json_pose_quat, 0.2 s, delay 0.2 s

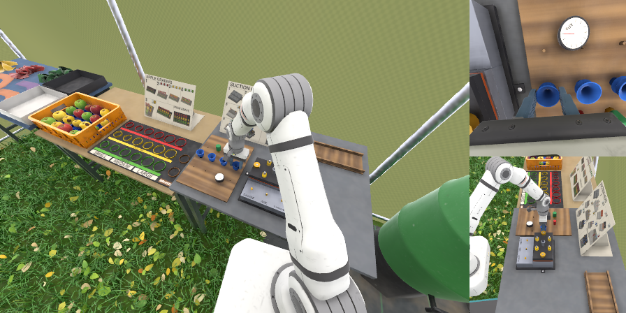R 503 319 46, 0 0 -100, 12 99 0, 40. Base. Camera -3 173 737, 62 19 -76, 29 -96 0
{"arm": {"position": [0.503, 0.319, 0.046], "rotation": [0.000, -0.060, -0.998, 0.000], "gripper": 0.040}, "base": [0.000, 0.000, 0.000]}

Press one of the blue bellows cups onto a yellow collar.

{"arm": {"position": [0.503, 0.318, 0.059], "gripper": 0.030}}
